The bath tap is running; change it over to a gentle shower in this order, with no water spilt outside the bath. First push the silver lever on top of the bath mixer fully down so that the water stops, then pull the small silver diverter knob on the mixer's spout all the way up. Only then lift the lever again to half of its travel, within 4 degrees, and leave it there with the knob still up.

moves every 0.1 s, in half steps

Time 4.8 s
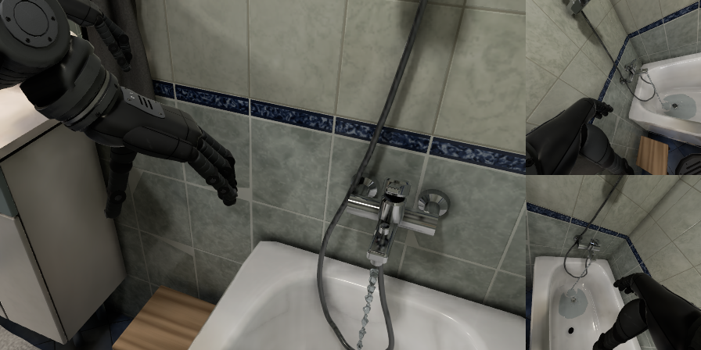C536 R476581349500600500593500537096t515488623i521606624m504606625r487607622l472604602e417532269 L431577425500600500407500463096t515512623i521394624m504394625r487393622l472396602e399549492

R499498502 L499500502
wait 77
Lm500503500
Li498500500m500520498r500513502l500503502
Li496500500m500547483r501546492l502524507
Li495500500m502556459r502561468l506556494
Lm502540454r502550450l507561465
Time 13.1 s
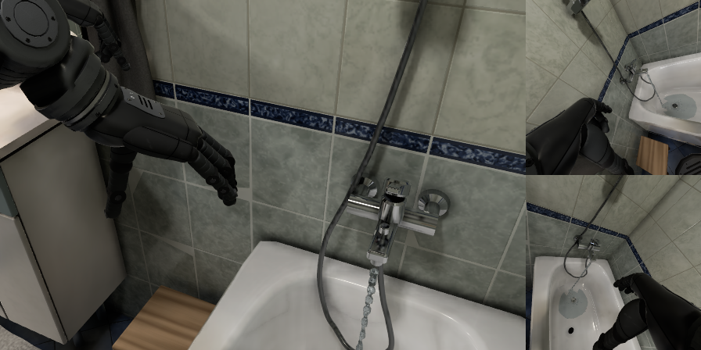C536 R476581349500600500593500537096t515488623i521606624m504606625r487607622l472604602e417532269 L431577425500600500407500463075t515512623i517395624m505449598r488449603l476438606e399549492

Li498500500m502516467r501521456l504539454
Lr501505475l502510464
Lm500500496l500500488
Li500501500r501500496l501499495
L513498498500498500500t500494501i500506501m500500499e501494496
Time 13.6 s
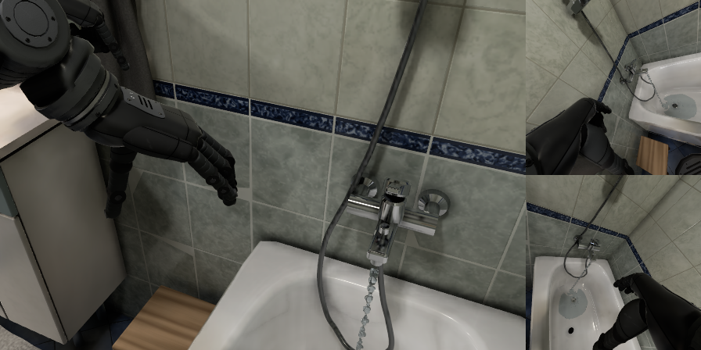C536 R476581349500600500593500537096t515488623i521606624m504606625r487607622l472604602e417532269 L431577425500600500407500463071t515512623i516396624m506456575r490460567l479461561e399549492

L534498492499496502500t500489501i499511501e502482488
L559498486499494502500t500488501i499515501l500500499e501468479
L580500482498492499500t500487500i500514500e499456470
L595502481497490497500t500487500i500513500e500450462
L601504483496488494500t500487500i500512500e514464458
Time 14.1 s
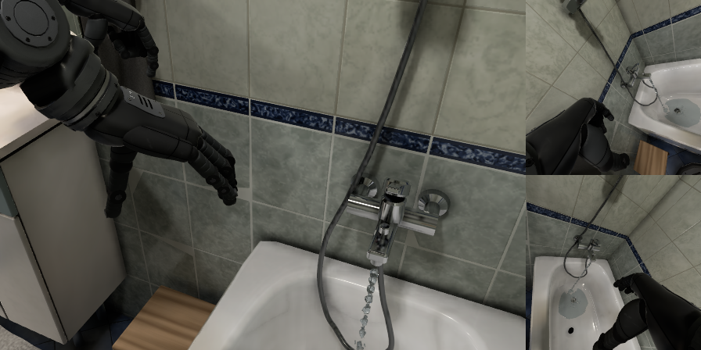C536 R476581349500600500593500537096t515488623i521606624m504606625r487607622l472604602e417531269 L450578421499600499410499456041t515493624i515417625m506456574r490460566l479461560e399540485

L604506486494486492500t500487500i500513500e532492462
L604510486491486489500t500488500i500505500e541510465
L603514488488486485500i500505500e542520470
L604516491487486483500t500498499i500506499r500500499l500500499e540524473
L603520494483486482500t501485497i502521496m500500497r500500497l500499498e542538482
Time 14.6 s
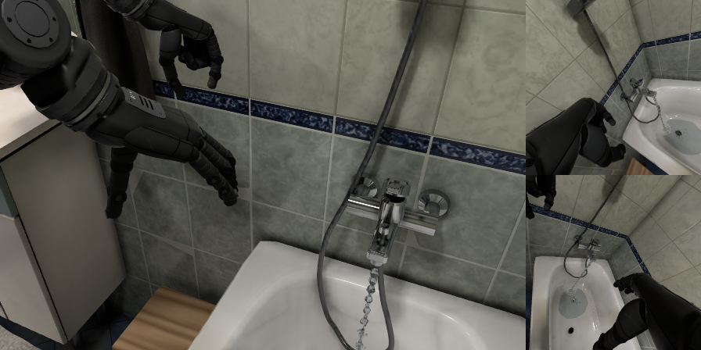C536 R476581349500600500593500537096t515488623i521606624m504606625r487607622l472604602e417532269 L478581417510599491416504445022t515480624i515429625m506456574r490460566l478461560e409542476

L601522496482486479500t500499500i500501500m501500500r499500500l501500500e541544484
L600526498480486477500t501488498i501509498m500500499r500500499l501500499
L599528499479484476500t499506502i499490502m500500502r500500502l500500501
L595530500477484473500r500500501
L592532501477486473500
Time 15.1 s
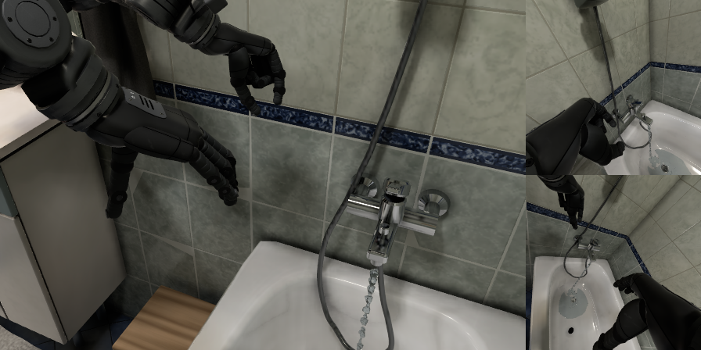C536 R476581349500600500593500537096t515488623i521606624m504606625r487607622l472604602e417532269 L505588416532592477426509434019t515477625i515430625m506456574r490460566l478461559e419553472

L590534503475486473500t500503500e525546489
L585534505473486472500
L578534505473486472500
L577538504473486472500
L572536505473486472500
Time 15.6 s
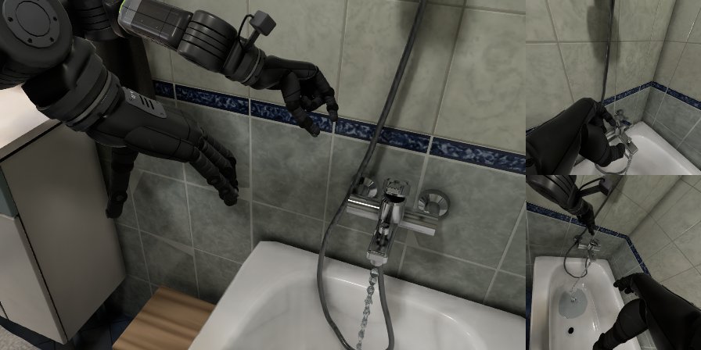C536 R476581349500600500593500537096t515488623i521606624m504606625r487607622l472604602e417531269 L527597417555575463436509423021t515478624i515428625m506456574r490460566l478461560e425567469

L570538506473488472500e522554480
L565538507473488472500
L564538504473488472500
L562540504473488472500
L560542503473488474500
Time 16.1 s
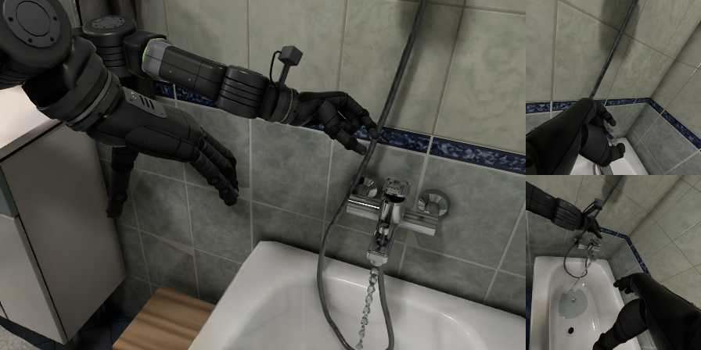C536 R476581349500600500593500537096t515488623i521606624m504606625r487607622l472604602e417531269 L546606418574551456446505416021t515478624i515428625m506456574r490460566l478461560e430582462

L550542502474488477500
L540538501478490478500
L523526499484494484500e505550466
L508512501
hold
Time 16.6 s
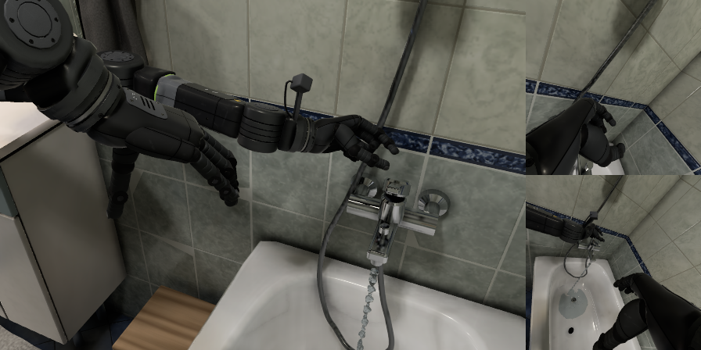C536 R476581349500600500593500537096t515488623i521606624m504606625r487607622l472604602e417532269 L554613418582535454451500413021t515478624i515428625m506456574r490460566l478461560e433595453

hold
hold
hold
hold
L495496503
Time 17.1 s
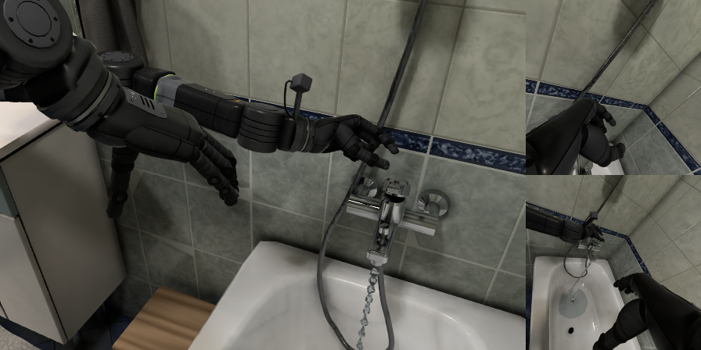C536 R476581349500600500593500537096t515488623i521606624m504606625r487607622l472604602e417532269 L554613418582535454451500413021t515478624i515428625m506456574r490460566l478461560e433595453

hold
hold
hold
hold
R497502501 L498500499e498528493
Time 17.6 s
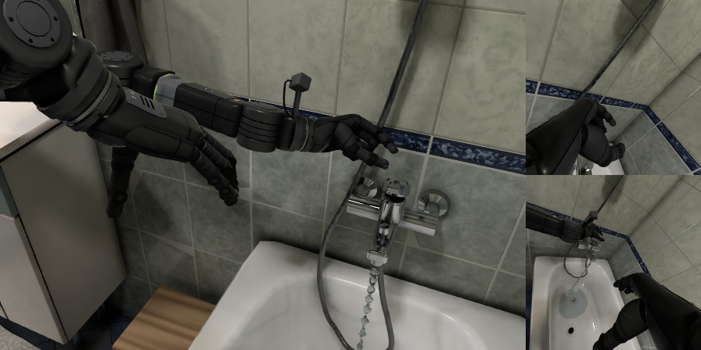C536 R476581349500600500593500537096t515488623i521606624m504606625r487607622l472604602e417532269 L554613418582535455451500413021t515478624i515428625m506456574r490460566l478461560e432595454

R497516501e513528494 L497514497e492588480
R499534502e520552492 L498536499e488636460
R499546502e520564492 L499550504e485648444
R499544502e515562494 L498548506e486632434
R497532501e510556495 L496534505e488606429
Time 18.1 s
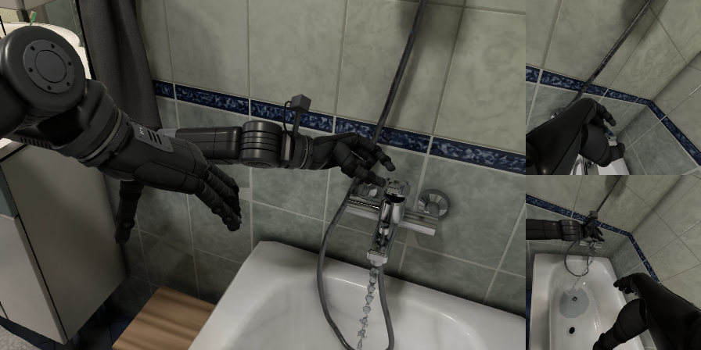C536 R477591349500600500593500537096t515488623i521606624m504606625r487607622l472604602e421543268 L554623418582535454451500413021t515478624i515428625m506456574r490460566l478461560e430624444

R493516502e506536496 Le491570425
R493500502 Le493532445
L496494501
R497498501
hold
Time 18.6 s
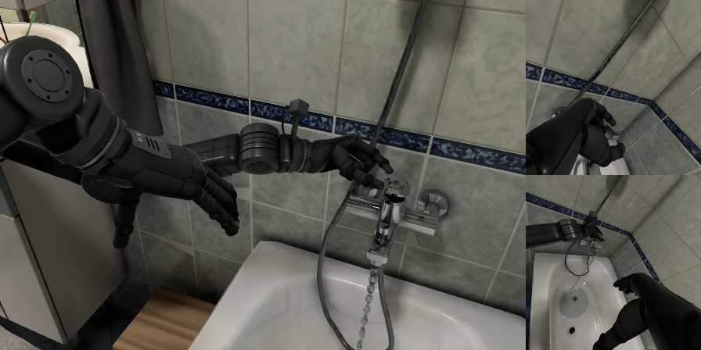C536 R476592349500600500593500537096t515488623i521606624m504606625r487607622l472604602e421547267 L553624418582535455451500413021t515478624i515428625m506456574r490460566l478461560e429633433

L499500502
hold
hold
hold
hold
